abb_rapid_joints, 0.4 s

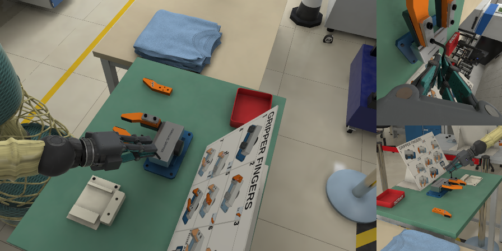R joints 137 37 37 112 20 -1 6, 815 -55 122, 56 68 -48, 26 41 87, 4. Torso joints 455. Camera 1060 -401 787, -21 55 -81, 92 38 2
MoveAbsJ [137.3,36.9,36.6,111.9,19.8,-0.9,6.4], vmax, fine, tool0;
g_MoveTo 4.4;
Set_torso [455.2];

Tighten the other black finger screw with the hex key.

MoveAbsJ [140.5,35.1,35.2,117.5,25.1,14.5,11.9], vmax, fine, tool0;
g_MoveTo 0.0;
